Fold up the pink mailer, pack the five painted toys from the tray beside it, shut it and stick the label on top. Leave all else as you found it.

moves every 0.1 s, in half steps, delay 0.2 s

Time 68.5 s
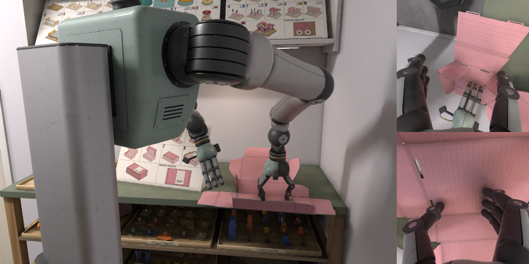C514 R566631527499600510402497520070t500456645i523543646m500543646r477543646e572524455 L514616527534588468519526595126t500575645i523426647m500426647r477426647e422519560

Rt500499500
L501498498
hold
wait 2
Ri500502502 Lt500502499i500499499m500498499r500498499
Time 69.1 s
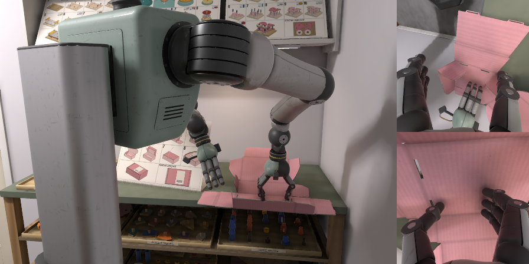C514 R566631527499600510402497520070t500455644i523543646m500543646r477543646e572524455 L515616527534589468519526595126t500575645i523426647m500426647r477426647e422519560

Lt500509494i500491495m500491495r500491495
Rt500499501 Lt500519487i500481489m500481489r500481489
Lt500524483i500476485m500476485r500476485
Ri500503501 Lt500520484i500480486m500480486r500480486
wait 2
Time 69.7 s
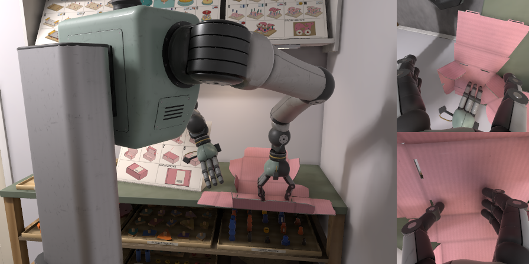C514 R566631527499600510402497520070t500455645i523542647m500543646r477543646e572524455 L515616527534589468519526595126t500593634i523406635m500406635r477405635e423519560

hold
Lt500502498
Rt500499500 L504512500502504489500
Ri500503501 L509534501506510469500
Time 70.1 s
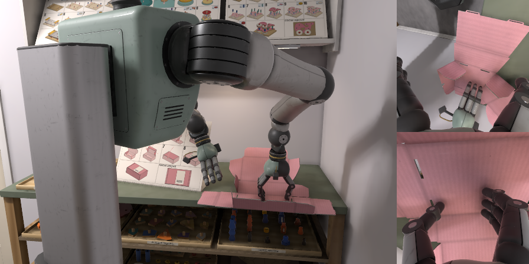C514 R566631527499600510402497520070t500456645i523543647m500543646r477543646e572524455 L515616527534589468519526595126t500602626i523398629m500399629r477398629e423519560

L511550504508512454500
L516552509508512449500
L527548520508508458500
L541540533505504471500
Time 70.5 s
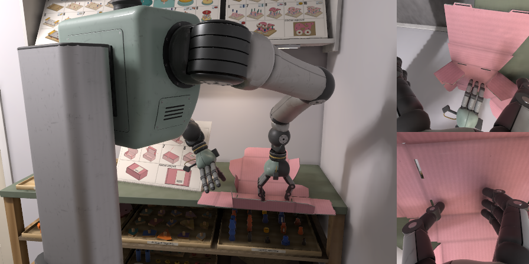C514 R567631527499600510402497520070t500456645i523543647m500543646r477543646e572524455 L518623528552579468531517594126t500602625i523398629m500399629r477398629e413529558

L548528530503502483500
L541514512
L532498493499504495500
L520484481499510490500
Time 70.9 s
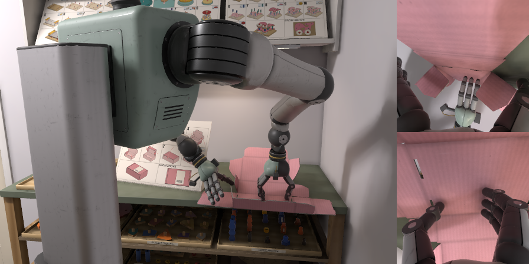C514 R566631527499600510402497520070t500456645i523543646m500543646r477543646e572524455 L526631534565569468537508593126t500602625i523398629m500399629r477398629e418536556

Ri500503501 L503480474499512490500
L494484462498514492500
Ri500504501 L498494460501504494500e500502500
L515504462505482496500
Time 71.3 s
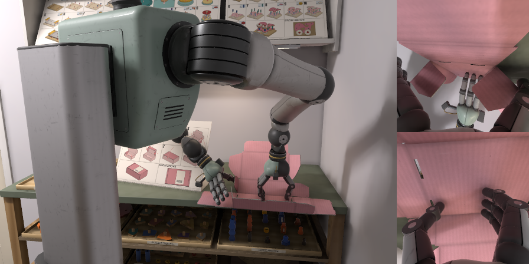C514 R566631527499600510402497520070t500455645i523543646m500543646r477543646e572524455 L529628529566565462544507589126t500603625i523398629m500399629r477398629e417537556

L528504472508468498500
L528500484511468497500
L522494499512476495500
L512488511511488497500
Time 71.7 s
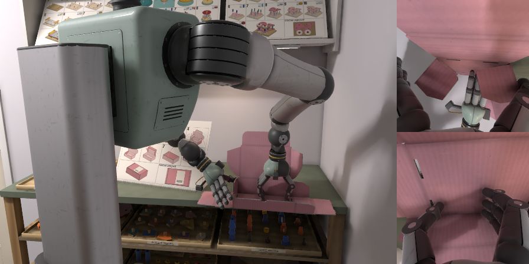C514 R566631527499600510402497519070t500455645i523543646m500543646r477543646e572524455 L533628524574564479527500596126t500603625i523398629m500399629r477398629e416541554

L504486514508498498500
L502492508m500499499
hold
Lm500498499
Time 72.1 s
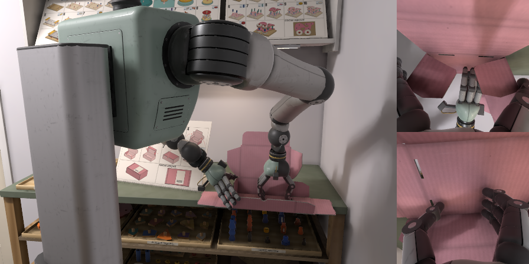C514 R566631527499600510402498519070t500456645i523543646m500543646r477543646e572524455 L534626526576564486522495597126t500602625i523398629m500399629r477398629e416541554

Ri500504502
L502496501500500500500i500504503m500505504r500504503
L502496501497500501500i500508505m500510506r500508505
L502498504496500502500i500511507m500513508r500511507
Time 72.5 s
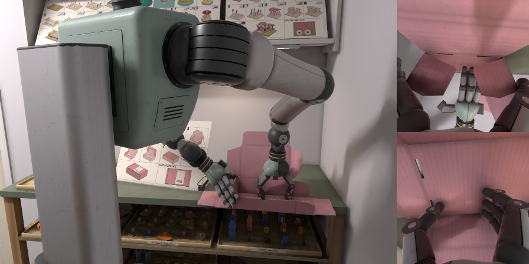C514 R566631527500600510402498519070t500456645i523543646m500543646r477543646e572524455 L534626527576563486522495597126t500602625i523398629m500396628r477398629e415541554

L502498504496500502500i500512507m500498498r500512508
L502500504496500502500i500511507m500494496r500498498
Li500510507
L503500499i500510507r500495497
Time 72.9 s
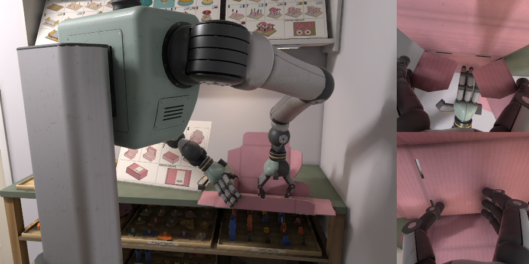C514 R566631527499600510402497519070t500456645i523543647m500543646r477543646e572524455 L534626528575563483522500597126t500602625i523412638m500401631r477407635e416541554

Ri500505501 Li500511507
Li500501500m500501500r500501500
Lt500491507i500505502m500505504r500508505
Lt500481513i500511504m500510507r500513508
